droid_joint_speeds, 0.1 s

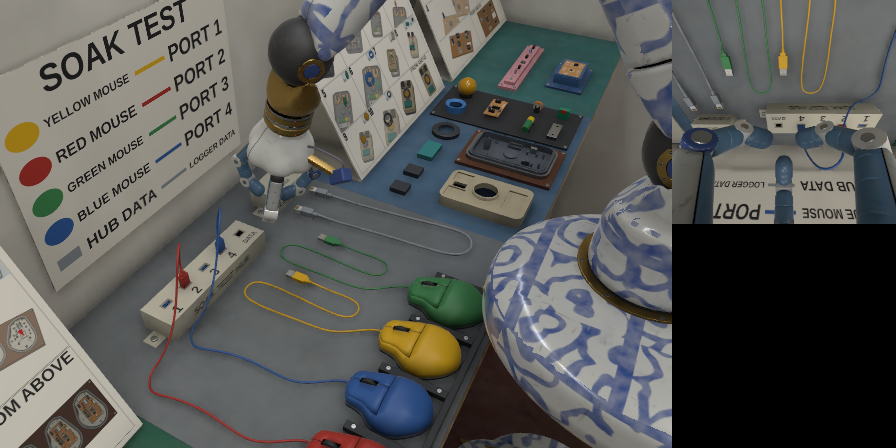R joints 18 35 35 113 -50 32 -8, 544 70 142, 27 -3 -96, 50 86 11, 26, tips 0 -21 132, 18 11 132, -18 10 133. Torso joints 584. Base. Camera 131 616 675, 37 -66 -65, -87 -49 0

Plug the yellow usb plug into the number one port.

[-0.70, 0.16, -0.94, 0.30, -1.00, -0.78, 1.13, 0.82, 0.000, 0.000, 0.000, 0.000, 0.000, 0.000, 0.000, 0.000, 0.000, 0.000, 0.000, 0.000, 0.00]
